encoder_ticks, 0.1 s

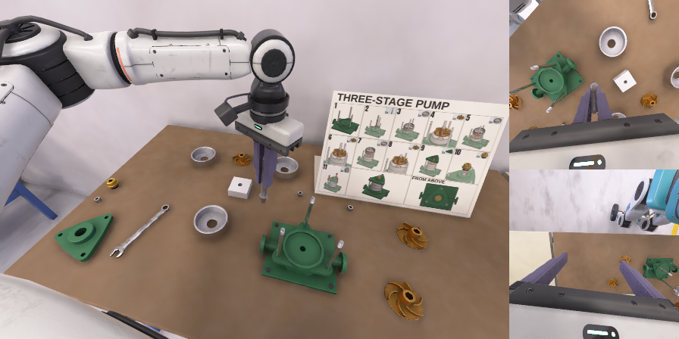R joints 16 109 19 110 -57 114 -152, 284 -421 315, 0 0 -100, 0 100 0, 128. L joints 105 32 -97 97 103 -90 41, 464 127 145, 0 1 -100, 39 92 1, 11. Torso joints 356. Base. Head 21 43. Camera 148 30 481, 69 26 -68, 36 -93 0
2227,3293,2267,3299,1394,3349,316,128,3246,2409,947,3150,3215,1024,2519,11,356,0,0,2048,2286,2532

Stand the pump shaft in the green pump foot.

2227,3295,2268,3297,1396,3350,315,128,3257,2357,959,3183,3236,1030,2603,0,355,0,0,2048,2286,2532
